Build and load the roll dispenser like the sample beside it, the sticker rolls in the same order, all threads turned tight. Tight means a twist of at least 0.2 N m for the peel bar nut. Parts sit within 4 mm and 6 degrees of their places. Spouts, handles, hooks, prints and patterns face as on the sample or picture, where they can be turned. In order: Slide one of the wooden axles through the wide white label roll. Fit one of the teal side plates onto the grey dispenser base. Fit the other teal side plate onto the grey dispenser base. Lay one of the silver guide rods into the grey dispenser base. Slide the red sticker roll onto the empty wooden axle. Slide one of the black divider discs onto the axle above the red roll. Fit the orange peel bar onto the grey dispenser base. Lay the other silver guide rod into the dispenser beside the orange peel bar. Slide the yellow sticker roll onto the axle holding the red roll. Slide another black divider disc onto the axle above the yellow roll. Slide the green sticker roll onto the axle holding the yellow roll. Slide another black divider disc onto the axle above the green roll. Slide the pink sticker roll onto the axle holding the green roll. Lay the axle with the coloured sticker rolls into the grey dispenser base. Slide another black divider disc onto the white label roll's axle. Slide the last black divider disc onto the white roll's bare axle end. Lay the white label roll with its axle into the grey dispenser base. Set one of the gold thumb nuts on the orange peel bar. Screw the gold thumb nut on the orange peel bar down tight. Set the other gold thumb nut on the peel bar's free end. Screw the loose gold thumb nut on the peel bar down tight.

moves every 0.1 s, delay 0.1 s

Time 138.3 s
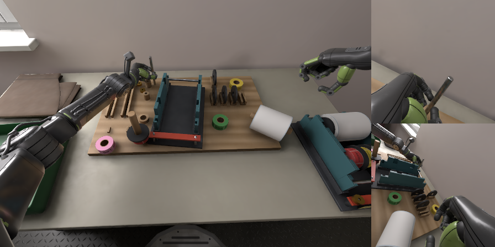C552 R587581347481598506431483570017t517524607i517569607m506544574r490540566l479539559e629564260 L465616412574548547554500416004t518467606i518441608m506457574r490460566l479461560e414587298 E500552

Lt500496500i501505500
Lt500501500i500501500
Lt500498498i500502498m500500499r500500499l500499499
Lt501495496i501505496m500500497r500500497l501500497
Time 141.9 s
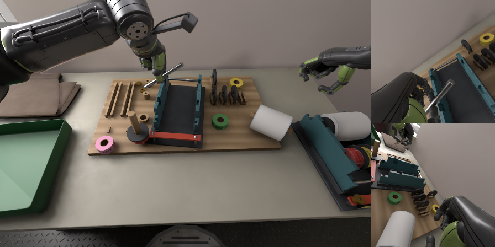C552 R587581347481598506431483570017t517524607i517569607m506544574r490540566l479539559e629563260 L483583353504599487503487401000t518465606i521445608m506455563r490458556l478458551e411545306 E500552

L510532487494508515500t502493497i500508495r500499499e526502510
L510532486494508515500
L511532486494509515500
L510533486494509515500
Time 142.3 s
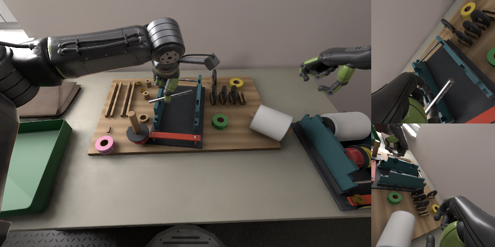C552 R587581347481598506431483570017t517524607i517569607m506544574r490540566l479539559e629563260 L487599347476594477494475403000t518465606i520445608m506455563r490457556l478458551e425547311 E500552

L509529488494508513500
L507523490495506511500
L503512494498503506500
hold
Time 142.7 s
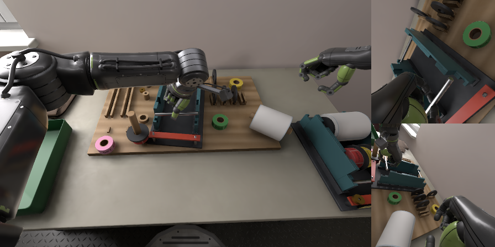C552 R587581347481598506431483570017t517524607i517569607m506544574r490540566l479539559e629563260 L490611342456586474489466407000t518465606i520445608m506455563r490457556l478458551e434551313 E500552

L499499499
hold
hold
hold
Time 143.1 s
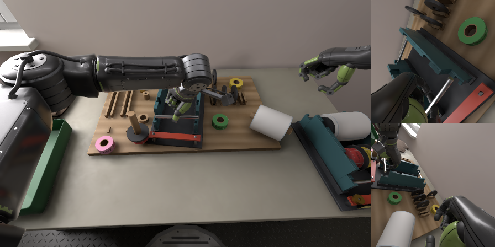C552 R586581347481598506431483570017t517524607i517569607m506544574r490540566l479539559e629563260 L490611342456586474489466407000t518465606i520445608m506455563r490457556l478458551e434551313 E500552

L499501500500500501500
L498504500500500502500
L498506500500500502500
L499505499
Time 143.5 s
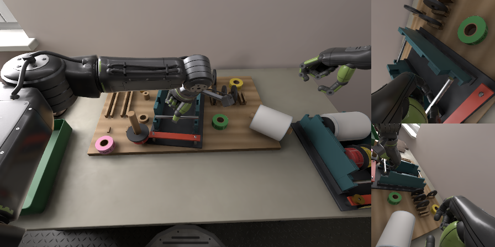C552 R587581347481598506431483570017t517524607i517569607m506544574r490540566l479539559e629563260 L490612342454585474490466407000t518465606i520445608m506455563r490457556l478458551e435552313 E500552

L499505499
L499505499
L498503499
L497500499
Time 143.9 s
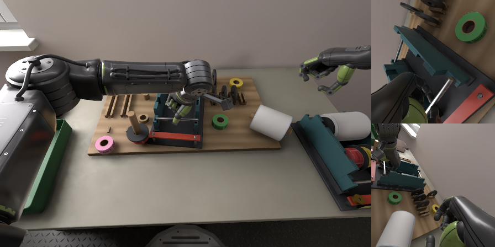C552 R586581347481598506431483570017t517524607i517569607m506544574r490540566l479539559e629563260 L490615343454585474490466407000t518465606i520445608m506455563r490457556l478458551e435553313 E500552

L496499499
L496499499
L497501499500500504500
L499504499501500507500
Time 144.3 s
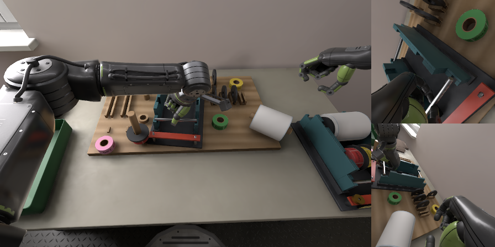C552 R586581347481598506431483570017t517524607i517569607m506544574r490540566l479539559e629563260 L488615343454585474490466407000t518465606i520445608m506455563r490457556l478458551e435554313 E500552

L501505499501500505500
L501505499
L500505499
L499504499
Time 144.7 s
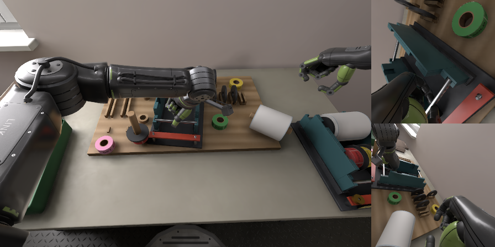C552 R586581347481598506431483570017t517524607i517569607m506544574r490540566l479539559e628563260 L488618342448582474492466406000t518465606i520445608m506455563r490457556l478458551e438554313 E500552

L499502499
hold
hold
hold
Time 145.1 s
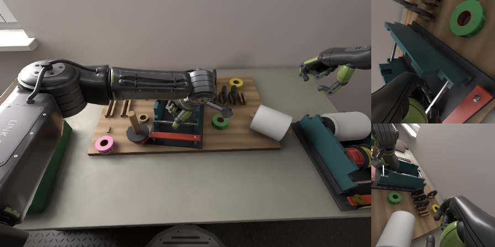C552 R586581347481598506431483570017t517524607i517569607m506544574r490540566l479539559e629563260 L489619342448582474492466406000t518465606i520445608m506455563r490457556l478458551e438555313 E500552

Rt500500501i499501503
Rt501495509i498508511
Rt502482517i497522517
Rt499470515i499529513
Rt498470507i501523505 Lt501494498
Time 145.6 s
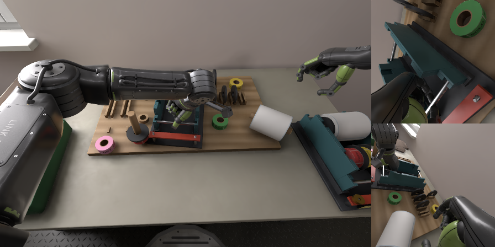C552 R586581347481598506431483570046t518507623i514592625m506544574r490540566l479539559e629563260 L489619342448582474492466406000t518465606i520445608m506455563r490457556l478458551e438555313 E500552

Rt498482500i501510500
Rt498493499i500506499
Rt499497499
hold
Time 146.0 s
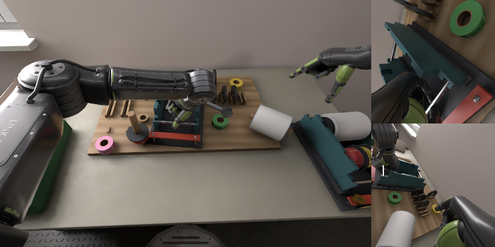C552 R586581347481598506431483570071t515488623i515604624m506544574r490540566l479539559e629563260 L489619342449582474492466406000t519465606i520446608m506455563r490457556l478458551e438555313 E500552

hold
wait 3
R495503506499503501500t500511501i500495501 Lt501495498i501506496
R491508515498507503500t500516501i500488501 Lt500498499i500502499
R487513524496511505500t500509501i500488501 Lt500501500i500499500
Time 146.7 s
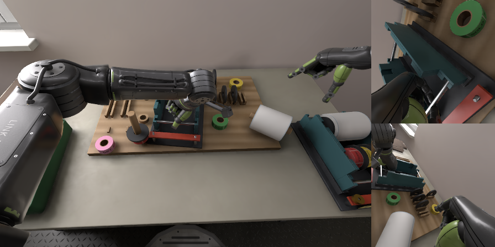C552 R585583350479598505435483574058t516497624i515598626m506544574r490540566l479539559e627565263 L489619343449582474492466406000t519466606i520445608m506455563r490457556l478458551e438555313 E500552

R484516530496514507500t499506500 L499497499t500503500i500497500
R483519533495515507500t500507501i500501500 L499488499t500505500i500495499e502490501
R482519533495516507500t500503500i500500499 L498477500t499507499i498489499m500501505r500502504l501502502
R482518533496516507500t500505500i500496500 L491468502501502497500t499504500i498491500m500502507r500501503l501503503
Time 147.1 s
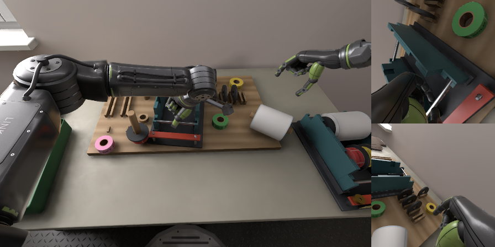C552 R577590364470595502454483587047t515505625i515592626m506544574r490540566l479539559e622570272 L488613342448582474492466406008t518471606i519439607m506456564r490458556l478459551e438551313 E500552

R482517533496516507500t500509500i500489500m500500497r500500497l500500498 L481462505502505494500t499501500i498495500m500502508r500502507l500502505
R482519533495515507500t500498500i500501500m500500501r500500501l500500501 L468468509503508490500m500500506r500501504
R482519533495515507500i500503500m500500501r500500501l500500501 L458477512503510487500i500501500m500499504
R482519533496516507500 L454482514503511485500r500500502l501500502
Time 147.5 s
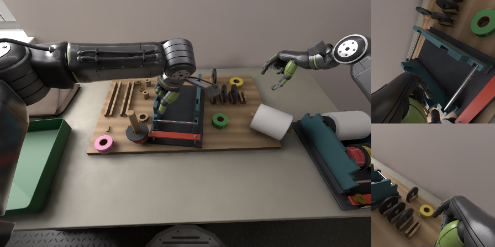C552 R571598377461592503474486596042t515508625i515587626m506543573r490540565l478539559e615574280 L479601346456588482481471406011t517472606i517434607m506457572r490460562l478461556e425545311 E500552

R482519533496516507500e476505522 L454482514504511485500r500500502e439499471
R483519533496516507500 L454481513504511485500m500500501r500500502
R483519533496516507500 L455481513504511485500r500500502l500500502
R483521533495516508500 L454483513504511485500r500500502
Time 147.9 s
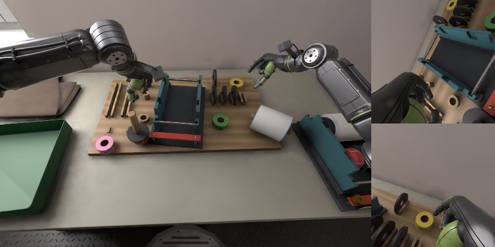C552 R563608392452588506499492600048t515503625i515590626m506544574r490540566l478539560e605578290 L460595353475596493460483410011t517472606i518434607m506457574r490460564l479461558e399546298 E500552

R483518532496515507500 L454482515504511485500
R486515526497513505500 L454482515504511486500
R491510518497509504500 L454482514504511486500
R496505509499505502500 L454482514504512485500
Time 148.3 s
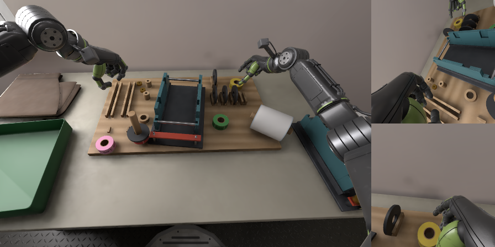C552 R556616405445583511520500598048t515503625i515590626m506544574r490540566l478539560e590579300 L439587360499600502442501419011t517472606i518434607m506457574r490460566l479461559e381551280 E500552

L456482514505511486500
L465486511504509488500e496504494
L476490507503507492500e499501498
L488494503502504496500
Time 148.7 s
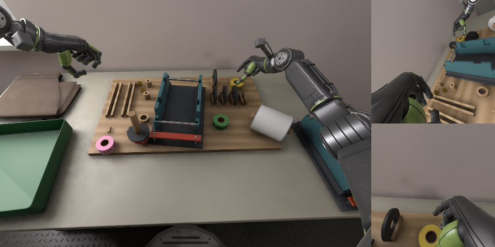C552 R555616406445583512521500598048t515503625i515590626m506544574r490540566l478539560e589579301 L425582365516599506433515427011t517472606i518434607m506457574r490460566l479461559e378553276 E500552

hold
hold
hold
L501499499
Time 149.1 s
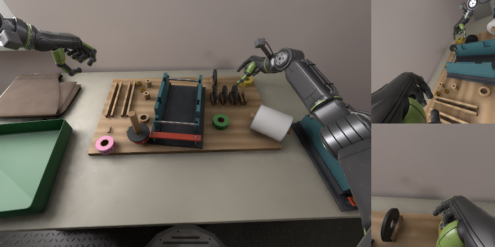C552 R555616406445583512521500598048t515503625i515590626m506544574r490540566l478539560e589579301 L423581366518598507432518429011t517472606i518434607m506457574r490460566l479461559e378553276 E500552

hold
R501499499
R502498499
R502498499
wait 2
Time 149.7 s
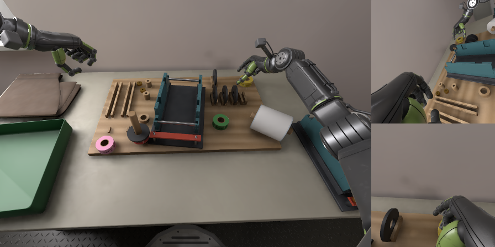C552 R556616406445583512521500598048t515503625i515590626m506544574r490540566l478539560e589579301 L423581366518598507432518429011t517472606i518434607m506457574r490460566l479461559e378553276 E500552

hold
R507499502500504500500
R514499505500509501500
R519499507500512501500
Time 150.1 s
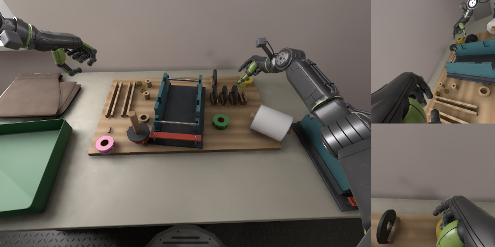C552 R558616408446583514525500597048t515503625i515590626m506544574r490540566l478539560e589579301 L423581366518598507432518429011t517472606i518434607m506457574r490460566l479461559e378553276 E500552

R521499508500514500500
R520499508500513500500
R516499506500510500500
R509499502500506500500
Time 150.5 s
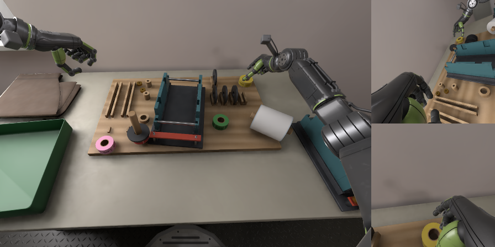C552 R567616412449582525545501590048t515503625i515590626m506544574r490540566l478539560e589577301 L423581366518598507432518429011t517472606i518434607m506457574r490460566l479461559e378553276 E500552

R503499500
hold
hold
R499505499
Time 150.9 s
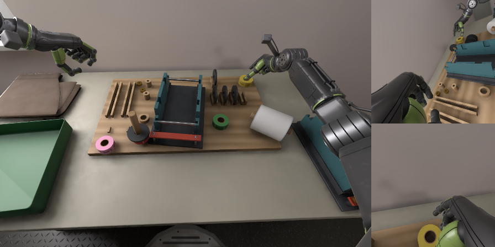C552 R568616412450582526546501589048t515503625i515590626m506544574r490540566l478539560e589577301 L423581366518598507432518429011t517472606i518434607m506457574r490460566l479461559e378553276 E500552

R499512499500500499500
R500518498
R500519498
R500516499
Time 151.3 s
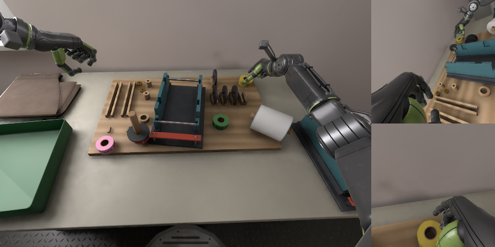C552 R567623412450583526546500589048t515503625i515590626m506544574r490540566l478539560e587580302 L423581366518598507432518429011t517472606i518434607m506457574r490460566l479461559e378553276 E500552

R500511499
R501505498
hold
hold
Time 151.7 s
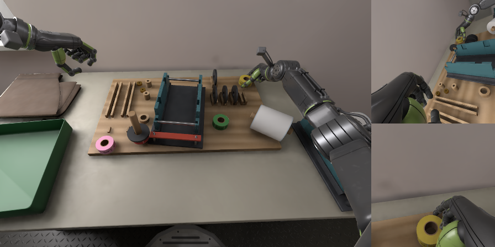C552 R567627412450583526546500589048t515503625i515590626m506544574r490540566l478539560e585581302 L423581366518598507432518429011t517472606i518434607m506457574r490460566l479461559e378553276 E500552

hold
Rt500504500i500497500
hold
Rt500504500i500497500
Rt500504500i500497500
Rt500504500i500497500
Rt500504500i500497500
Rt500504500i500497500
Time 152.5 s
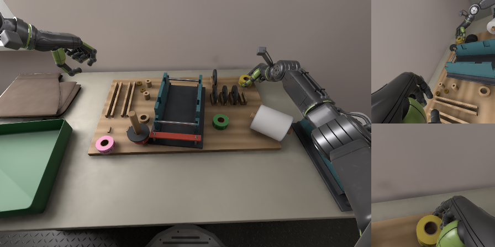C552 R567627412450583526546500589037t515511625i515583626m506544574r490540566l478539560e586581302 L423581366518598507432518429011t517472606i518434607m506457574r490460566l479461559e378553276 E500552

Ri500496500
Rt500503500
Rt500503500i500496500
hold
Rt501510499i501489499m500500498r500500498l501500498
Rt501518497i502482497m500500497r500500497
Rt501520497i502481497m500500497l501500497
Rt501522496i502479496m500500497r500500497
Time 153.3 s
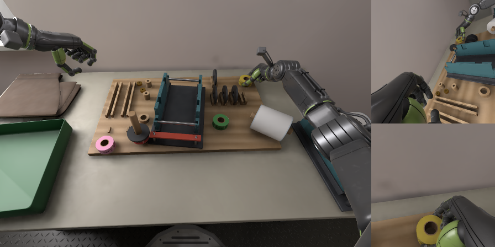C552 R567627412450583526546500589032t515514624i516580626m506544571r490540563l479539557e586581302 L423581366518598507432518429011t517472606i518434607m506457574r490460566l479461559e378553276 E500552

Rm500500497r500500497l500500497
Rm500500497r500500497
Rm500500497r500500497l500500498
Rm500500497r500500497l500501498
hold
R500494499m500500497r500501498l500501498
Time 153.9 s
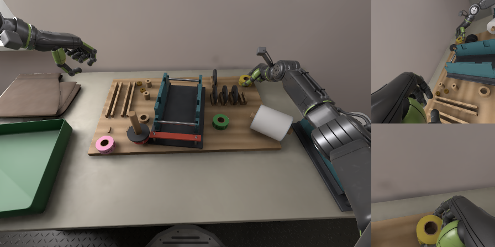C552 R567627412450583526546500589032t515514624i515580625m506544566r490540559l479540554e586581302 L423581366518598507432518429011t517472606i518434607m506457574r490460566l479461559e378553276 E500552

R500486499
R496477496
R489473490500499500500m500501498r499501499l500501499e516494494
R478472482
